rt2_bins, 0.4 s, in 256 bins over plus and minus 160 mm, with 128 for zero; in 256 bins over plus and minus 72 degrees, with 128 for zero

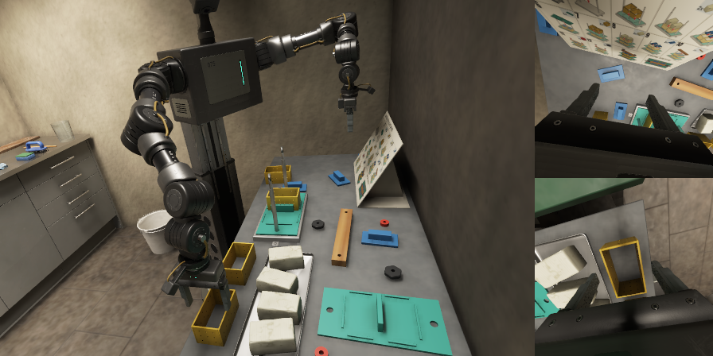R 586 -542 903, 0 0 -100, -86 -51 0, 92. L 482 315 1078, 1 0 -100, 52 -85 0, 82. Base. Camera 1117 -777 1486, -66 61 -44, 72 68 -13

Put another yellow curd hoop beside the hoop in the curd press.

0 128 128 128 128 128 128 42 144 195 152 128 128 128 64 128 128 128
